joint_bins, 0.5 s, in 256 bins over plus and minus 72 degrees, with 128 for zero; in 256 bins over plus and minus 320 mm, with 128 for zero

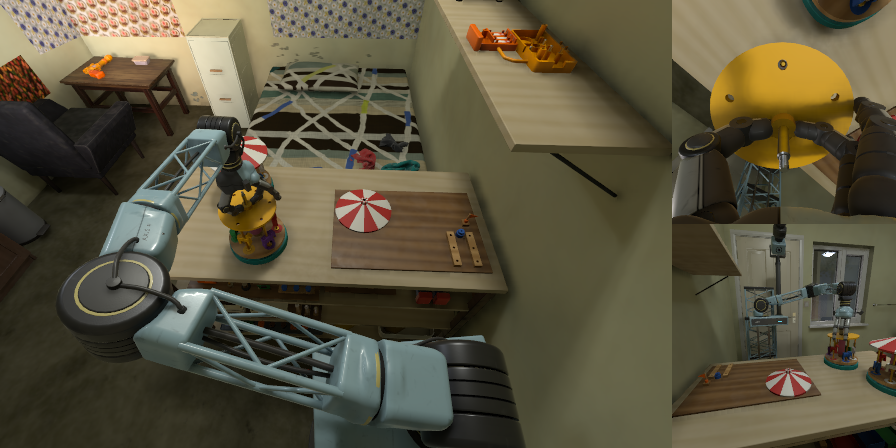R joints -80 74 -83 92 75 81 41, 651 433 196, 2 0 -100, 63 -78 1, 23, tips 0 -25 157, 30 97 175, 0 21 160, -30 96 175. Torso joints 534. Camera 15 198 898, 61 -5 -79, -8 -100 0

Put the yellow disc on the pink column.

128 128 129 128 129 127 128 14 128 127 129 128 128 128 128 129 129 128 128 128 128
